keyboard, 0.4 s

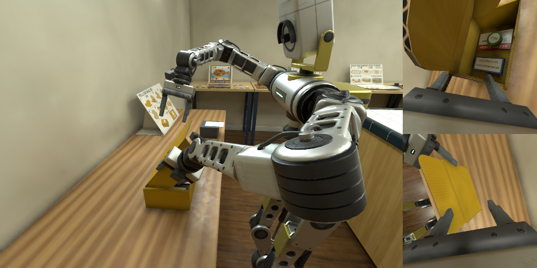R -109 234 706, -26 92 -28, -95 -20 22, 80. L -107 377 541, -53 67 52, 77 64 -5, 73. Base. Camera 517, 0 40 92, 100 1 0

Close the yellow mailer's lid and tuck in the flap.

R> d2 f3 s19 i1 q6 L> x10
